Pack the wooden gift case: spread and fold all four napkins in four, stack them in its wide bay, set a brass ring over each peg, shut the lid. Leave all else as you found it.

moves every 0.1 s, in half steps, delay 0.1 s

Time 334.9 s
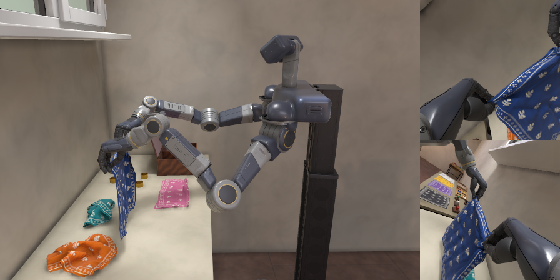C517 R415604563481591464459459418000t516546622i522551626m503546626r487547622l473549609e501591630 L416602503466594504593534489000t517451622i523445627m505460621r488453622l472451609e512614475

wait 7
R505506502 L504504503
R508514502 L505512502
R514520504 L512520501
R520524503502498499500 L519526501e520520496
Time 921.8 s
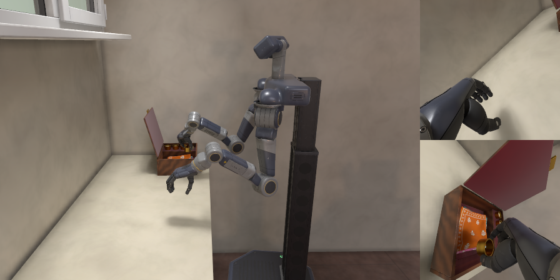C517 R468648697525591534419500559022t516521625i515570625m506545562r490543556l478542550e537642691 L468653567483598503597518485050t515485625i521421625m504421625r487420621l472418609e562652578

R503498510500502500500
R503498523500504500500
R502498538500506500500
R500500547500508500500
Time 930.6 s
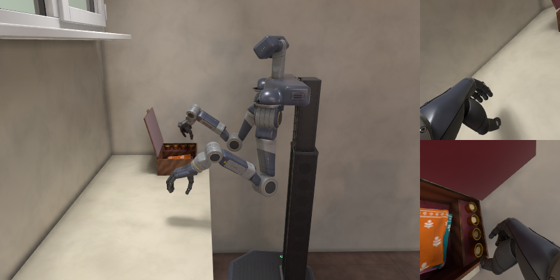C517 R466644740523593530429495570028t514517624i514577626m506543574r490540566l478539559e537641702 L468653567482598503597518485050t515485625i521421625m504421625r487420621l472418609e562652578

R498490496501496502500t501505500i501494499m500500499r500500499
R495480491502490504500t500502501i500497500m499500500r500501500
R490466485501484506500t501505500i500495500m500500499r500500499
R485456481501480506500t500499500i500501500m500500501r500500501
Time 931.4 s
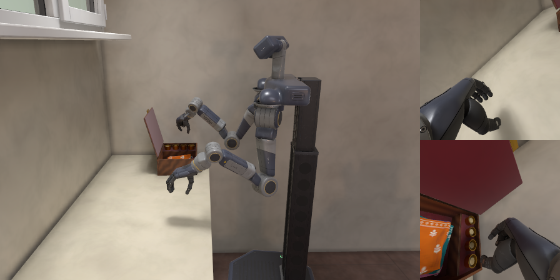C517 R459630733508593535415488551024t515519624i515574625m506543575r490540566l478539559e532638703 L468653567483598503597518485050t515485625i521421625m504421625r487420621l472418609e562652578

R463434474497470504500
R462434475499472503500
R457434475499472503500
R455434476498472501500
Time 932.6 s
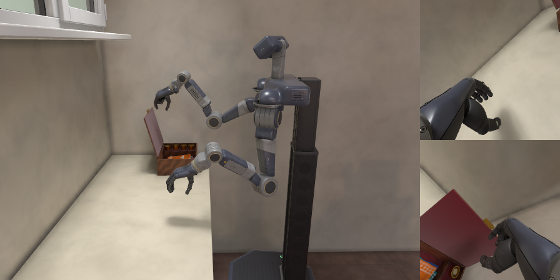C517 R426592720487594531401486499025t515519624i515574625m506543575r490540566l478539559e507606705 L468653567482598503597518485050t515485625i521421625m504421625r487420621l472418609e562652578

R487490498
hold
hold
hold
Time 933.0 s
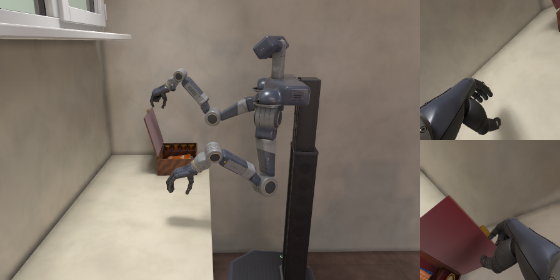C517 R424591719486594531401486497025t515519624i515574625m506543575r490540566l478539559e507604705 L468653567482598503597518485050t515485625i521421625m504421625r487420621l472418609e562652578

R501498502t500503500i500498500
R494498501t501507499i501494499m500500498r500500498
R487496500t500502500i500498500m500500499r500500499
R484496500t500507499i500494499m500500499r500500499
R479498500t500500501i499500500m500500501r500500501
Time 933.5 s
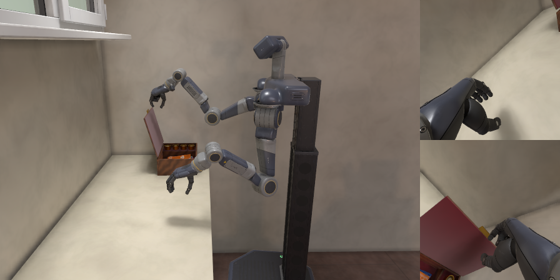C517 R422591719486594531401486497019t515523624i516571625m506543573r490540565l478539559e506602705 L468653567482598503597518485050t515485625i521421625m504421625r487420621l472418609e562652578

R475496500t500504499i500496499r500501500
R475496500t500498500i500501500r500500501
R475498500t500498500i500501501
R475500500
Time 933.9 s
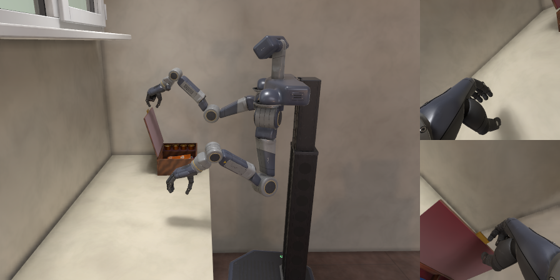C517 R416590719486594531401486497015t515525624i515569625m506543574r490540566l478539559e504597704 L468653567482598503597518485050t515485625i521421625m504421625r487420621l472418609e562652578

R475500500
R477502499
R481502499
R487502500
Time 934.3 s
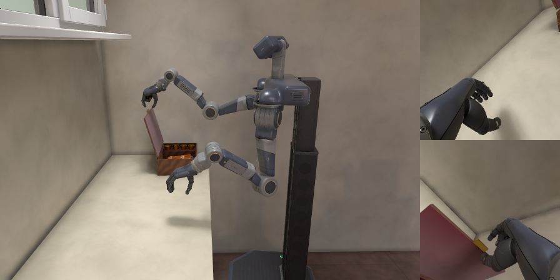C517 R410591719486594531401486497018t515523624i515571626m506543574r490540566l478539559e503593704 L468653567482598503597518485050t515485625i521421625m504421625r487420621l472418609e562652578

R492500502
hold
hold
hold
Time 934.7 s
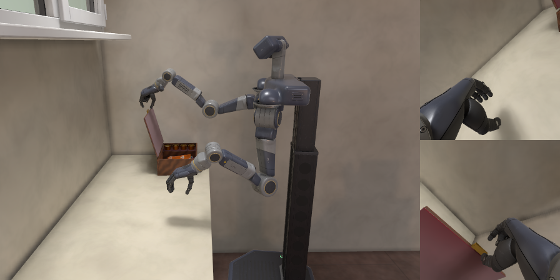C517 R408591719486594531401486497018t515523624i515571626m506543574r490540566l478539559e503592704 L468653567482598503597518485050t515485625i521421625m504421625r487420621l472418609e562652578

R503502501t500505500i500494500
R503504501
R504506500t500505500i500493500
R504506500t500504500
R507510501t500504499i500494498r500500499
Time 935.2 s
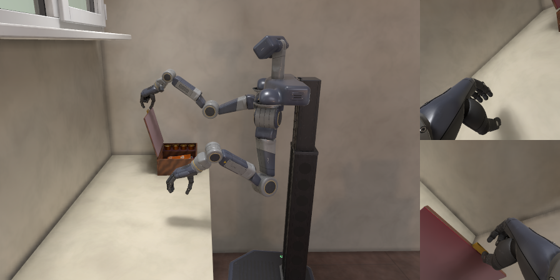C517 R408592719486594531401486497010t515528624i515564626m506543574r490540566l478539559e503594704 L468653567483598503597518485050t515485625i521421625m504421625r487420621l472418609e562652578

R507512501t500502500i500499499r500500499
R507514501r500501500
R506510499r500500501
R506512499
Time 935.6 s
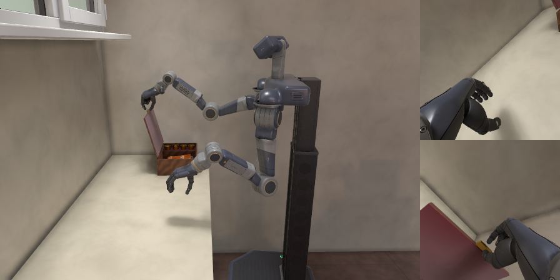C517 R409595719486594531401486497007t515531624i516562625m506543574r490540566l478539559e504597704 L468653567483598503597518485050t515485625i521421625m504421625r487420621l472418609e562652578

R507512501
R505510502
R505508502
R504508500
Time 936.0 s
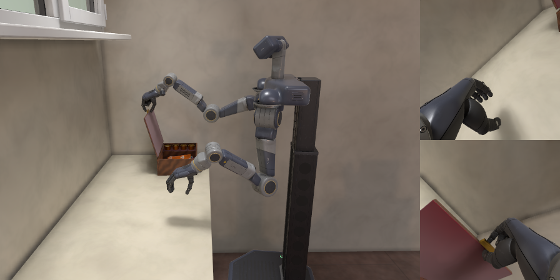C517 R410598719486594531401486497007t515531624i516562625m506543574r490540567l478539559e505599704 L468653567483598503597518485050t515485625i521421625m504421625r487420621l472418609e562652578

R504506500
hold
hold
hold
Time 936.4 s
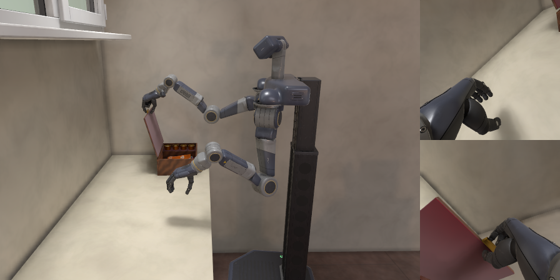C517 R410599719486594531401486497007t515531624i516562625m506543574r490540567l478539559e505600704 L468653567483598503597518485050t515485625i521421625m504421625r487420621l472418609e562652578

hold
hold
hold
R503496501
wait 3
R507498501
R512498501498500501500
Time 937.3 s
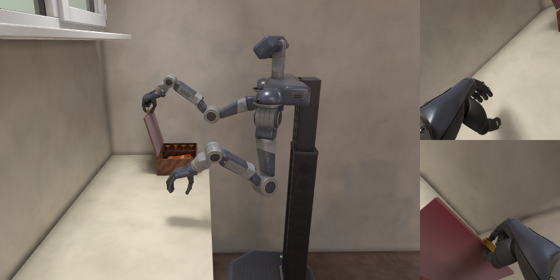C517 R410599719486594531401486497007t515531624i516562625m506543574r490540567l478539559e505600704 L468653567483598503597518485050t515485625i521421625m504421625r487420621l472418609e562652578

R516496500499500503500
R521496500
R523496501500500504500i500499500
R526494502
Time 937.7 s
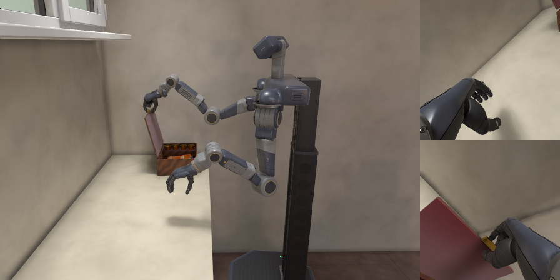C517 R413598719484594531401484497008t515531624i515564625m506543574r490540567l478539559e506604704 L468653567483598503597518485050t515485625i521421625m504421625r487420621l472418609e562652578

R530496500500500504500
R530496502500500504500
R533496503500500504500i500498500
R535496502498500505500
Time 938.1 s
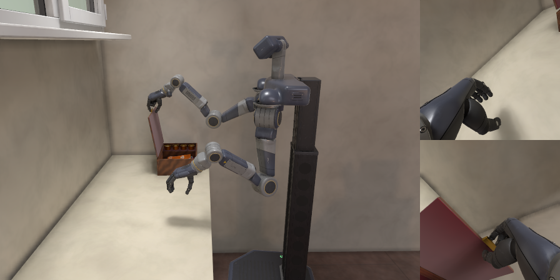C517 R420597719480593531402480497008t515531624i515564625m506543574r490540567l478539559e509609705 L468653567483598503597518485050t515485625i521421625m504421625r487420621l472418609e562652578

R535498502498500505500
R537500501500500504500
R536500499501500506500
R536500499499500507500
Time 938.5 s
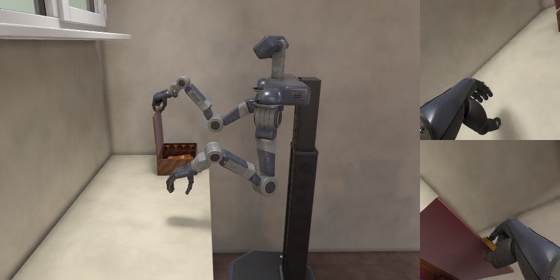C517 R426597719476592530403476497007t515531624i515563626m506543574r490540567l478539559e512616705 L468653567483598503597518485050t515485625i521421625m504421625r487420621l472418609e562652578

R535502502498500505500
R535502502500500504500
R532504501500500504500i499498500
R532504501500500504500
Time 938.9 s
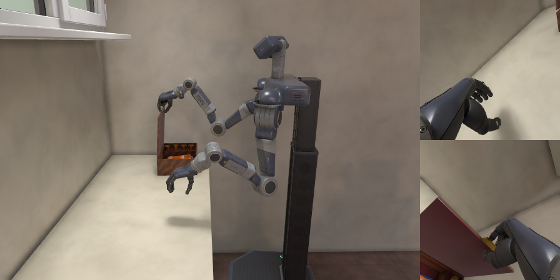C517 R433598719472591530404471497007t515531624i515563626m506543574r490540567l478539559e516621705 L468653567483598503597518485050t515485625i521421625m504421625r487420621l472418609e562652578

R530504502500500504500e517520507
R526504502500500504500
R521504500
R516504500499500503500i500500499
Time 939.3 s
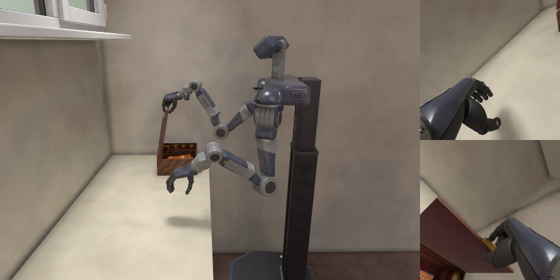C517 R438599720469590530405468497007t515531624i515562626m506543574r490540567l478539559e520626706 L468653567482598503597518485050t515485625i521421625m504421625r487420621l472418609e562652578

hold
Ri499501499
Ri500501500
hold
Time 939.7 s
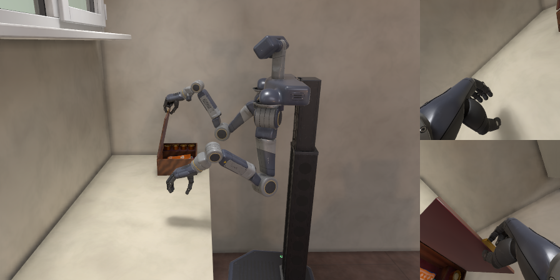C517 R440599720468590530406467497007t515531624i515562625m506543574r490540567l478539559e520627706 L468653567483598503597518485050t515485625i521421625m504421625r487420621l472418609e562652578

R504498500i500501501
R507500501
R512502501499500503500
R518504500
R523506501500500504500
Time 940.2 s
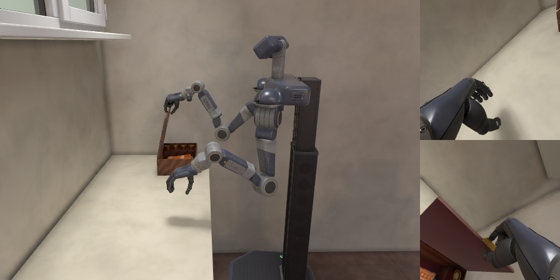C517 R441600720467590530406466497007t515531624i515563626m506543574r490540567l478539559e522628706 L468653567483598503597518485050t515485625i521421625m504421625r487420621l472418609e562652578

R528508501500500504500
R532510501501500506500
R535512502501500506500
R535512502499500507500
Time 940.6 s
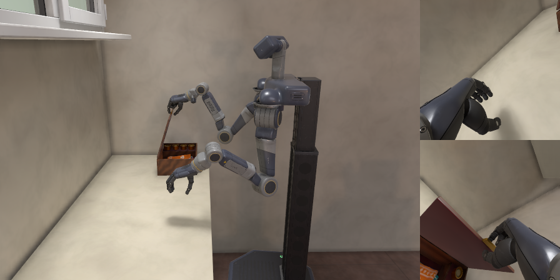C517 R447602720463588530407463497007t515531624i515563626m506543574r490540567l478539559e527634705 L468653567483598503597518485050t515485625i521421625m504421625r487420621l472418609e562652578

R534514500499500507500
R535516502498500505500
R535518502498500505500
R534518500501500506500
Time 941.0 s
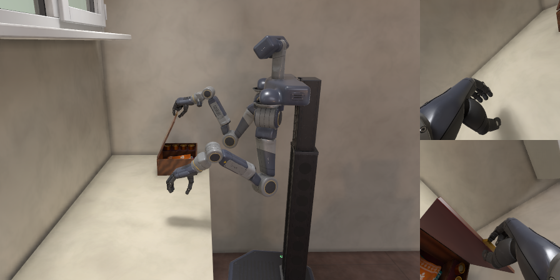C517 R454605720459586529409458497007t515531624i515563626m506543574r490540567l478539559e535640704 L468653567483598503597518485050t515485625i521421625m504421625r487420621l472418609e562652578

R532518501501500506500
R532520501499500507500
R532522501499500507500
R530522502501502506500
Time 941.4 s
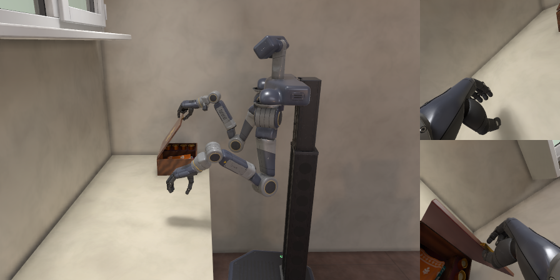C517 R461610720455584529412453497008t515530624i515563626m506543574r490540567l478539559e545646702 L468653567483598503597518485050t515485625i521421625m504421625r487420621l472418609e562652578

R530522500499502507500
R530524500499500507500
R528524501499500507500
R526526502
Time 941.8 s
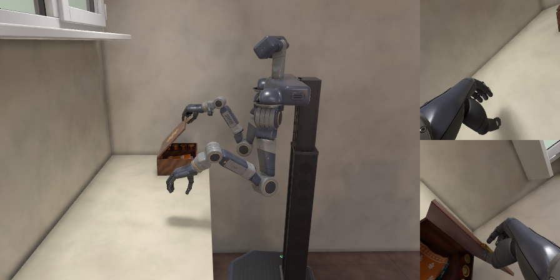C517 R467615720450581530415448498008t515530624i515563626m506543574r490540567l478539559e558650698 L468653567483598503597518485050t515485625i521421625m504421625r487420621l472418609e562652578

R525528500500500504500
R525528500499500507500t500501500
R525528500499500507500
R523528501501500506500
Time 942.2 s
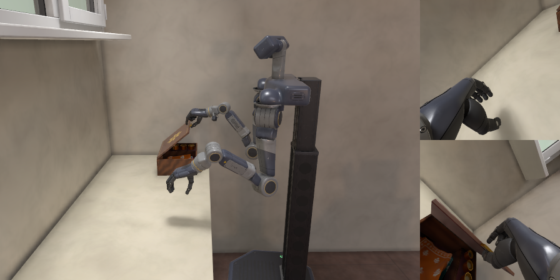C517 R472621720447579529417445498008t515530625i515563626m506543574r490540567l478539559e571652694 L468653567483598503597518485050t515485625i521421625m504421625r487420621l472418609e562652578

R521530500501500506500
R521530500499500507500
R521532500499500507500
R519532501499500507500
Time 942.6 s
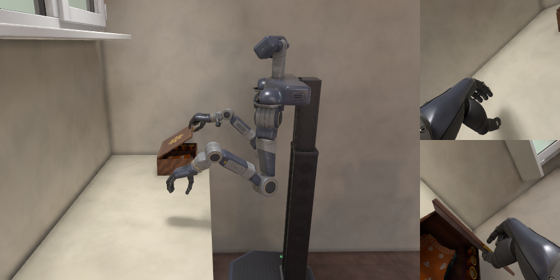C517 R476627721443577529419441498008t515530625i515563626m506543574r490540567l478539559e584652689 L468653567483598503597518485050t515485625i521421625m504421625r487420621l472418609e562652578

R519532501499500507500
R516532500501500506500t500502500
R515534499501500506500
R513534500499498507500
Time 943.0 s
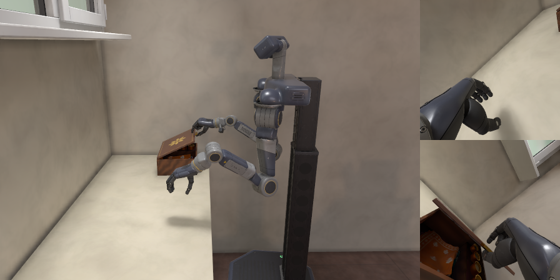C517 R479635721439574530423437498007t515531625i515563626m506543574r490540567l478539559e596650685 L468653567483598503597518485050t515485625i521421625m504421625r487420621l472418609e562652577

R512532501499498507500t500501499
R510528502501500506500t500501499
R509524500500500504500
R507520501499500503500
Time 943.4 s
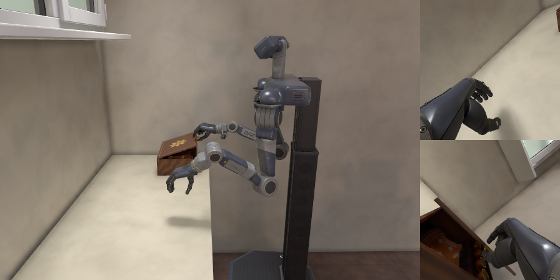C517 R481641721436571529426433498007t515531624i515563626m506543574r490540567l478539559e603647683 L468653567483598503597518485050t515485625i521421625m504421625r487420621l472418609e562652577

R507516501499500503500
R505512502
R504506500501500502500
hold
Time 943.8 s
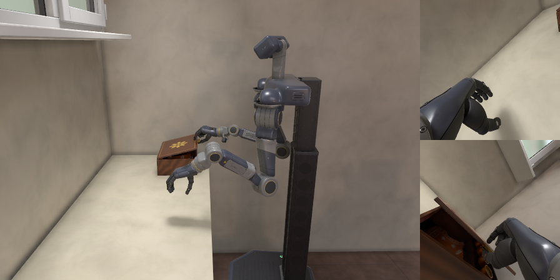C517 R482645721434570529427432498007t515531624i515563626m506543574r490540567l478539559e605646684 L468653567483598503597518485050t515485625i521421625m504421625r487420621l472418609e562652577

hold
hold
R503502501
R503508501499500503500
R504512500
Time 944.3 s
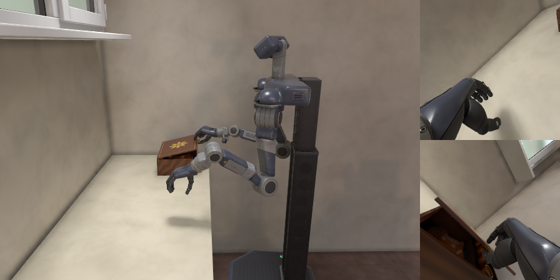C517 R482645721434569529427431498007t515531624i515563626m506543574r490540567l478539559e606646684 L468653567483598503597518485050t515485625i521421625m504421625r487420621l472418609e562652577

R504516500499500503500
R504518500499500503500t500501501
R504518500500500504500
R504518500
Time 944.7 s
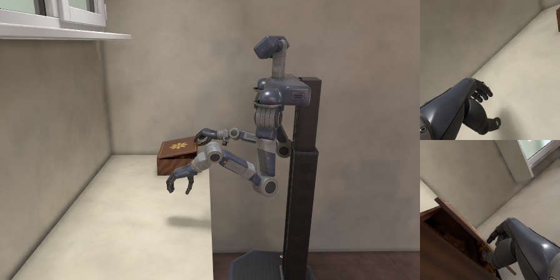C517 R482649721432567529429429498008t515530625i515563626m506543574r490540567l478539559e609645686 L468653567483598503597518485050t515485625i521421625m504421625r487420621l472418609e562652577

R504518500500500504500t500501500
R504518500
R503518501499500503500t500501499
R503516501499500503500
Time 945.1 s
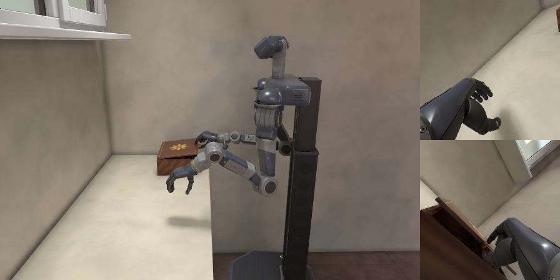C517 R483653721431566529431428498008t515530625i515563626m506543574r490540567l478539559e612643690 L468653567483598503597518485050t515485625i521421625m504421625r487420621l472418609e562652577

R503512501
R503512501501502502500t500502499
R503510501502502504500
R503508501
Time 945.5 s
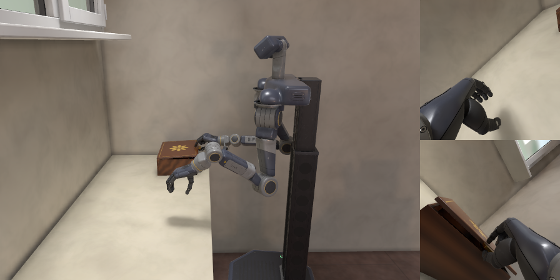C517 R483656721430565529432427498007t515531624i515563626m506543574r490540567l478539559e613643694 L468653567483598503597518485050t515485625i521421625m504421625r487420621l472418609e562652577

R502508499499500503500
R502508499
R503506501i499500499
R503506501
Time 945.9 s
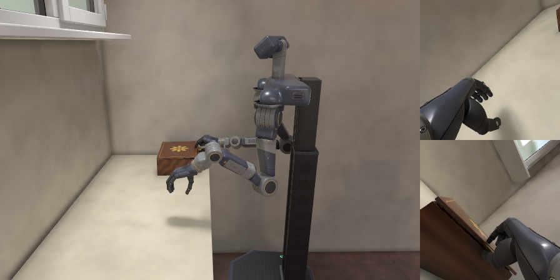C517 R483658721429564529433426498007t515531624i515563626m506543574r490540567l478539559e613642696 L468653567483598503597518485050t515485625i521421625m504421625r487420621l472418609e562652577

R502506499501500502500i500500499
R502504499t499502500
Rt500503499i500497499r500500499
Rt501508498i501492498m500500497r500500497l501500498
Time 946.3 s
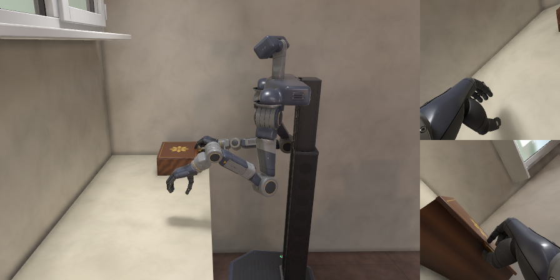C517 R483659721428563529434425498007t515531624i515563625m506543574r490540567l478539559e614642697 L468653567483598503597518485050t515485625i521421625m504421625r487420621l472418609e562652577

Rt502513496i502487496
Ri502487496m500500497r500500497l501501497
Rm500500497r500500497
Rt501511497m500500497r500500497l501500498
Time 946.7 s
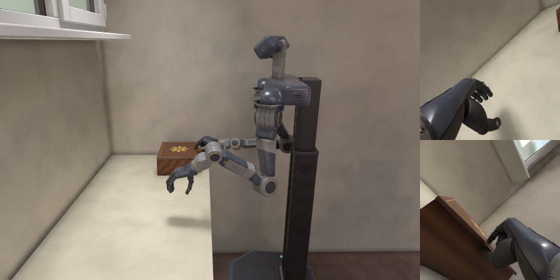C517 R483659721428563530434425498004t516533623i515561625m506544571r490540563l479540557e614642698 L468653567483598503597518485050t515485625i521421625m504421625r487420621l472418609e562652577

Rm500500497r500500497l500500498
R502502499m500500497r500500497l500500498
hold
Rm500500497r500501497l500501498
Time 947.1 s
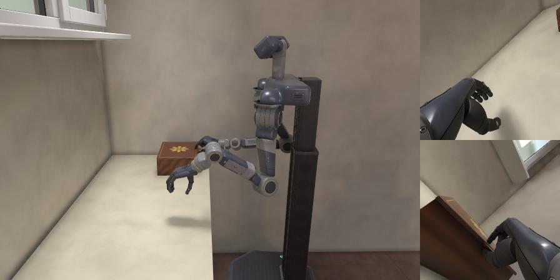C517 R483659721428562530434425498004t515533623i515562625m507544568r490540560l479540554e614642698 L468653567482598503597518485050t515485625i521421625m504421625r487420621l472418609e562652577

hold
Rm500500497l500501498
hold
R504502498t500505499i501494499m500500499
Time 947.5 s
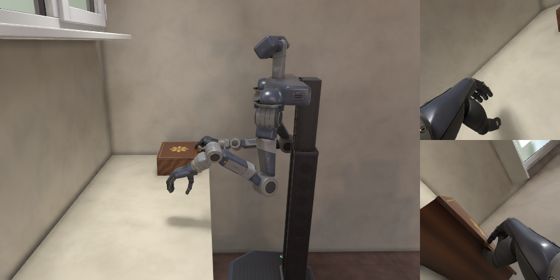C517 R483659721428562529434425498004t515533623i515562625m507544565r490541557l478541552e614642698 L468653567482598503597518485050t515485625i521421625m504421625r487420621l472418609e562652577

R506500499t500499500i500499500m500500501l500500501
R512500498498500496500t500498500i500501500
R518498500500500496500t500497500i500502499
R523496501500500496500t500496500i500502499m500500501
